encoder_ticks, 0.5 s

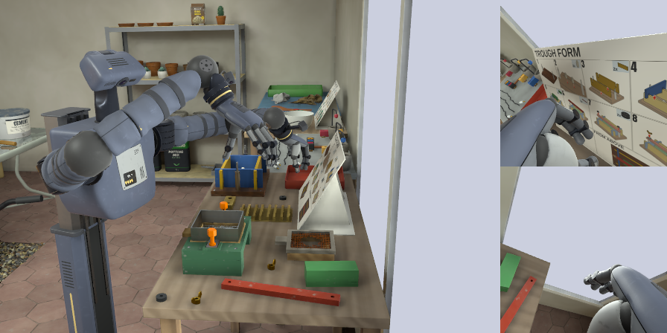R joints 114 36 -76 91 -101 96 -127, 571 -151 394, 0 0 -100, 100 0 0, 96, tips 15 -12 123, 21 106 124, 4 106 125, -13 107 122, -28 104 102. L joints 87 69 -76 110 54 -110 105, 510 433 194, 9 0 -100, -30 -95 -2, 21, tips 15 -28 125, 23 -65 126, 7 -65 125, -10 -40 66, -22 -39 60. Torso joints 678. Base. Camera 1017 -1164 704, -38 88 -29, 92 40 -2
3342,2453,1181,3081,903,3141,607,96,15,-12,123,21,106,124,4,106,125,-13,107,122,-28,104,102,3035,2833,1186,3305,2661,801,3245,21,15,-28,125,23,-65,126,7,-65,125,-10,-40,66,-22,-39,60,678,0,0,2048

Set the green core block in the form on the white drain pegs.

3342,2450,1180,3077,902,3140,606,96,15,-12,123,21,106,124,4,106,125,-13,107,122,-28,104,102,3034,2837,1187,3306,2661,803,3243,21,15,-29,125,23,-65,126,7,-65,125,-10,-40,66,-21,-39,60,678,8,0,2020
